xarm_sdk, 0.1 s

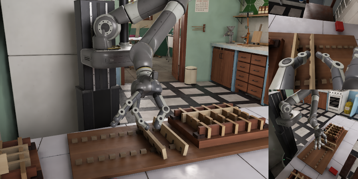R 549 -73 87, 59 -23 -77, -28 -96 7, 16, tips 0 -21 176, 30 124 157, 0 18 178, -30 125 157. Base. Camera 1189 -522 415, -83 50 -26, 51 86 0
arm.set_servo_cartesian([549.3, -73.1, 87.1, 175.0, -39.1, -13.2])
arm.set_gripper_position(87)
arm.move_thumb(0.0, -20.6, 176.0)
arm.move_index(30.3, 124.4, 157.1)
arm.move_middle(0.0, 18.3, 177.9)
arm.move_ring(-30.3, 125.1, 156.7)
base.move(0.0, 0.0, 0.0)

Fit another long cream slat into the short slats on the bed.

arm.set_servo_cartesian([548.2, -76.9, 70.0, 175.2, -39.1, -13.3])
arm.set_gripper_position(88)
arm.move_thumb(0.0, -19.7, 176.1)
arm.move_index(30.3, 123.8, 157.7)
arm.move_middle(0.0, 18.0, 177.9)
arm.move_ring(-30.3, 124.9, 156.9)
base.move(0.2, 0.0, 0.0)
